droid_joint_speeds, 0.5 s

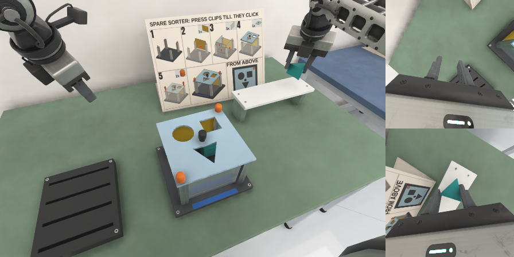R joints 82 54 -73 62 -112 85 49, 571 -483 153, 22 -20 -95, -68 -73 0, 44. L joints 105 39 -100 99 -94 75 5, 521 142 205, 34 -6 -94, -79 -55 -25, 38. Torso joints 392. Base. Head -14 48. Camera 117 -19 464, 65 -16 -74, -24 -97 0

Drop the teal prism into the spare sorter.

[-0.08, 0.28, 0.02, 0.98, 0.05, 0.19, 0.55, 0.74, 0.00, 0.00, 0.00, 0.00, 0.00, 0.00, 0.00, 0.66, 0.001, 0.000, 0.000, 0.000, 0.00, 0.00]
